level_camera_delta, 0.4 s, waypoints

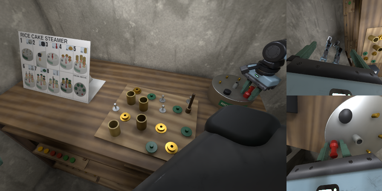R 464 434 441, 0 100 0, -26 0 97, 35. L -292 244 42, 0 100 0, 62 0 78, 110. Base. Head -36 45. Camera 535, 0 71 71, 100 0 0

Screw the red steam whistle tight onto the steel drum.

R500500500500454500479 L500500500 B500500500 E500500
